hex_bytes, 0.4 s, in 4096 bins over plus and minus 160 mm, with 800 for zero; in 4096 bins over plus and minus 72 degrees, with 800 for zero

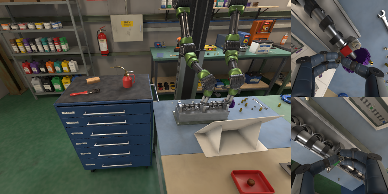R 449 648 862, -1 100 0, -67 -1 -74, 2, tips 0 -10 128, 12 10 130, -12 10 130. L 635 648 872, -2 100 0, 67 1 74, 4, tips 0 11 129, 12 -11 130, -12 -8 130. Base. Camera 802, -1 56 83, 100 2 0

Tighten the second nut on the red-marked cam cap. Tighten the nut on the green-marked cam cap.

82F81C7FE8047FDD80FFF80080F7F98008008008008008007DE7E07F4800802D80FFF8007DD7E980082F7E98008197F1800800800
